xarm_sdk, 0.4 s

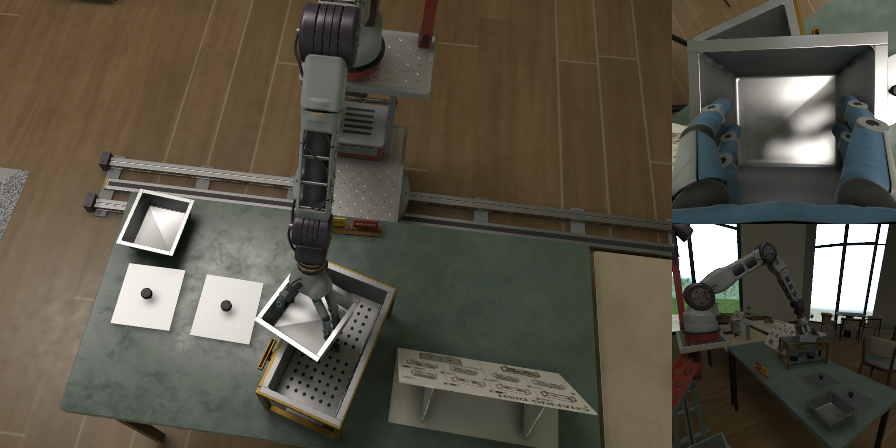R 824 -3 263, 43 0 -90, -44 -87 -21, 120, tips 19 -67 148, 18 69 148, -18 68 147, -18 -65 151. Base. Camera 1266 128 1607, -45 -7 -89, -14 99 0
arm.set_servo_cartesian([824.0, -2.5, 262.6, -166.9, -21.9, -32.0])
arm.set_gripper_position(811)
arm.move_thumb(18.7, -66.8, 148.0)
arm.move_index(18.4, 69.5, 147.9)
arm.move_middle(-18.4, 68.2, 147.0)
arm.move_ring(-18.4, -64.5, 151.2)
base.move(0.0, 0.0, 0.0)

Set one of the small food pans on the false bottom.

arm.set_servo_cartesian([844.2, -30.8, 271.2, -178.1, -26.1, -27.3])
arm.set_gripper_position(850)
arm.move_thumb(18.7, -79.8, 144.0)
arm.move_index(18.4, 102.5, 129.7)
arm.move_middle(-18.4, 104.4, 127.2)
arm.move_ring(-18.4, -109.6, 122.4)
base.move(0.0, -0.2, 0.0)
